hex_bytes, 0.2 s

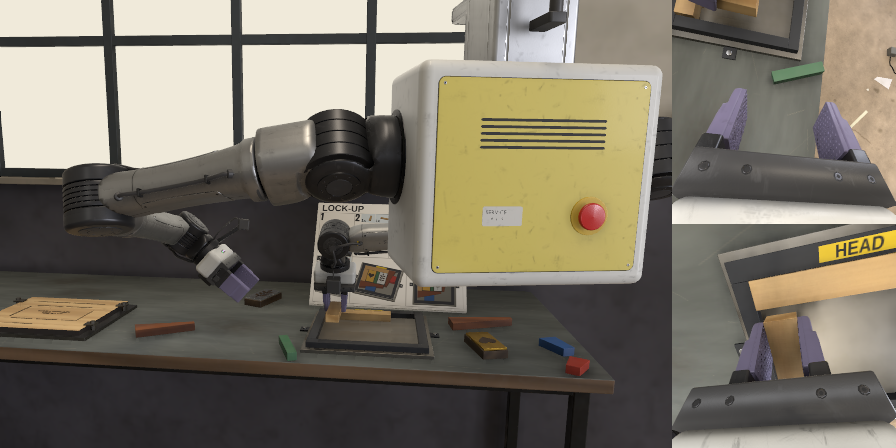R 4 380 1198, 3 96 28, 99 0 -10, 29. L -194 310 1085, 75 66 -8, -10 0 -99, 70. Base. Camera 1288, 0 15 99, 100 -1 0

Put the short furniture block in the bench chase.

7F97FC80C800800800FF1800800800800800800408800800800
